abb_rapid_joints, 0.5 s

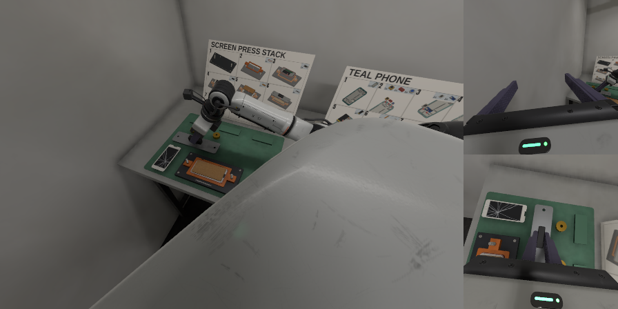R joints 30 42 -28 103 -131 78 5, 555 -245 27, 45 22 -87, 44 -90 0, 17. L joints 6 44 70 134 -80 89 -4, 361 385 427, 91 -41 -11, -41 -91 0, 128. Torso joints 345. Base. Head -42 52. Camera 125 -50 505, 45 -41 -79, -68 -74 0
T_ROB_R: MoveAbsJ [30.0,41.5,-28.3,103.1,-131.4,78.2,5.4], vmax, fine, tool0;
T_ROB_R: g_MoveTo 17.4;
T_ROB_L: MoveAbsJ [6.0,44.1,69.9,134.1,-80.3,88.8,-3.5], vmax, fine, tool0;
T_ROB_L: g_MoveTo 128.0;
Set_torso [345.5];
Set_base [0.0,0.0,0.0];
Set_head [-42.5,52.4];

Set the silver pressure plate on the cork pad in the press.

T_ROB_R: MoveAbsJ [34.5,43.7,-26.5,110.6,-127.5,87.0,10.3], vmax, fine, tool0;
T_ROB_R: g_MoveTo 0.1;
T_ROB_L: MoveAbsJ [6.0,44.1,69.9,134.1,-80.2,88.9,-3.5], vmax, fine, tool0;
Set_base [-0.1,0.0,0.0];
Set_head [-42.4,52.4];
